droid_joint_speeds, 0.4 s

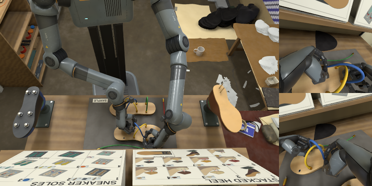R joints 21 15 -59 86 -8 -58 127, 547 68 56, 21 64 -74, 76 -58 -29, 0, tips 16 37 108, 24 52 109, 6 44 68, -13 41 61. L joints 37 29 -36 57 89 -56 11, 613 105 54, -42 -67 -61, -90 26 34, 0, tips 17 -37 108, 24 -50 109, 6 -45 64, -14 -43 56. Torso joints 729. Base. Camera 866 6 998, -47 12 -87, 19 98 3

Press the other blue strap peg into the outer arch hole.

[0.03, -0.03, -0.02, -0.03, 0.00, -0.06, -0.01, 0.99, 0.000, 0.000, 0.000, 0.000, 0.000, 0.000, 0.000, 0.000, 0.004, 0.000, 0.000, 0.002, 0.04, -0.03, 0.01, -0.09, 0.02, -0.02, -0.05, 1.00, 0.003, -0.014, -0.008, -0.003, 0.011, -0.008, 0.000, 0.000, 0.000, 0.000, 0.000, 0.000, 0.000, 0.000, 0.000, 0.000]
